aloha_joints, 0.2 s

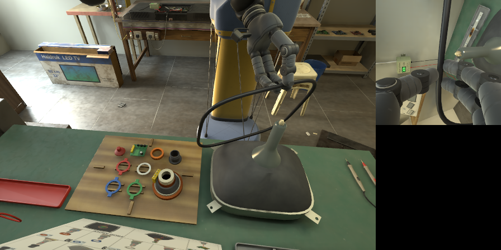R joints 84 45 -81 131 -55 -51 -49, 785 -36 375, 81 36 -47, -43 -19 -88, 3, tips 0 -11 175, 15 15 178, -15 15 178. Torso joints 718. Base. Camera 1207 -216 625, -71 -9 -70, -11 99 -1
[1.463, 0.784, -1.407, 2.284, -0.960, -0.895, -0.853, 0.02, 0.000, -0.011, 0.175, 0.015, 0.015, 0.178, -0.015, 0.015, 0.178, 0.718, 0.000, 0.000, 0.000]

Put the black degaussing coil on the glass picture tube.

[1.544, 0.648, -1.426, 2.148, -1.168, -0.793, -0.655, 0.00, 0.000, 0.009, 0.165, 0.015, -0.009, 0.166, -0.015, -0.007, 0.168, 0.717, 0.000, 0.000, -0.001]
